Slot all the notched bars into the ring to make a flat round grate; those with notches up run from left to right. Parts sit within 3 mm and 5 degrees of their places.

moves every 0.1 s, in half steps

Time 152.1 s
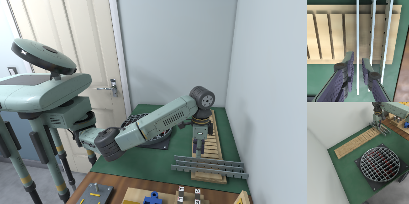C525 R542627388500600500476500403015e458598374

R567518486
R540526492
R515530497
R504522498
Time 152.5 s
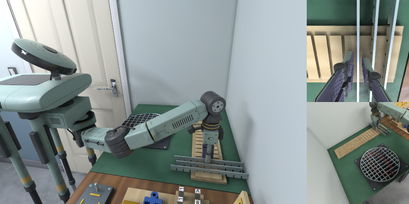C525 R550632387500600500476500403015e465600380

hold
R500502500
hold
R500502500500500500485
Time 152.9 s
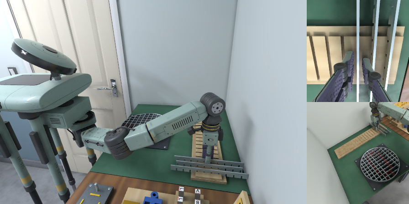C525 R550633387500600500476500403015e464601379

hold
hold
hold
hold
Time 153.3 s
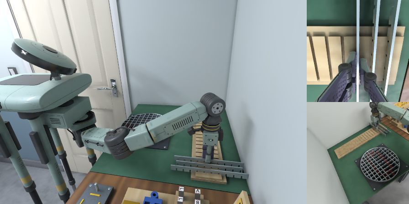C525 R550633387500600500476500403004e465601379

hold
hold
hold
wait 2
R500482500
